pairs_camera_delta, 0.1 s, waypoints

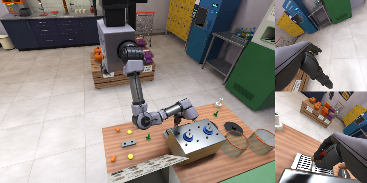R 299 223 1057, -4 78 63, -8 -63 77, 31, tips 14 23 124, 22 69 126, 5 70 125, -11 40 63, -27 38 57. L 50 -268 1487, -3 77 64, -65 47 -60, 96, tips 15 12 123, 26 -105 124, 5 -106 125, -16 -106 122, -40 -102 103. Base. Camera 1038, 3 -77 -64

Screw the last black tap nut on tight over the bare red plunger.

R: position x=+0 y=+0 z=+0 rotation rx=-0.2 ry=+13.7 rz=+11.0 grip=-14 thumb thumb_x=+5 thumb_y=+36 thumb_z=-14 index index_x=-2 index_y=-19 index_z=-7 middle middle_x=+0 middle_y=-16 middle_z=-7 ring ring_x=+0 ring_y=+0 ring_z=-2 little little_x=+0 little_y=+0 little_z=-1 | L: position x=+0 y=-1 z=-1 rotation rx=+0.2 ry=+0.2 rz=+0.3 | base forward=-1 left=-1 turn_left=+0.0
